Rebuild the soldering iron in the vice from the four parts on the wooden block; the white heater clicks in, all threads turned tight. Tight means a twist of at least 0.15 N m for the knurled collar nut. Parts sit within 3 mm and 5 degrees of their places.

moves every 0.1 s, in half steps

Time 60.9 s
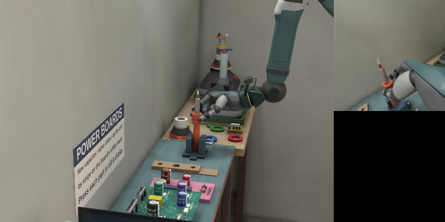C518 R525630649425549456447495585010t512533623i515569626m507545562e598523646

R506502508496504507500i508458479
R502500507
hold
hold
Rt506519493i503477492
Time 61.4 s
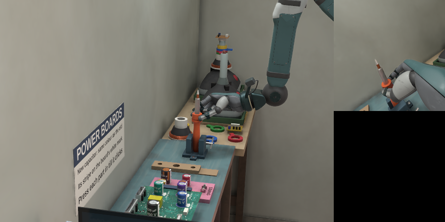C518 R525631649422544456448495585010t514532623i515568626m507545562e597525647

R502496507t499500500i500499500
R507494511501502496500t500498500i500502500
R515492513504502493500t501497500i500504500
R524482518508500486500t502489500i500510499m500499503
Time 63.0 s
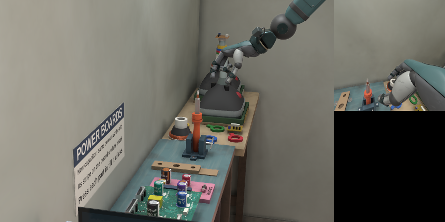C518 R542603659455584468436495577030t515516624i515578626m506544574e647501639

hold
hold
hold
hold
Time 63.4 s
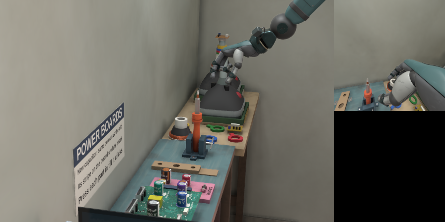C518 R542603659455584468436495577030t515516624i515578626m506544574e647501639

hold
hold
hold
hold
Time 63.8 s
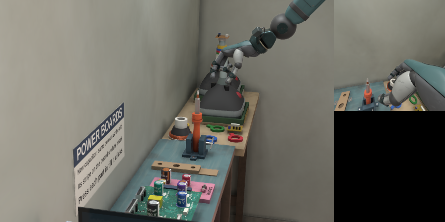C518 R542603659455584468436495577030t515516624i515578626m506544574e647501639

done
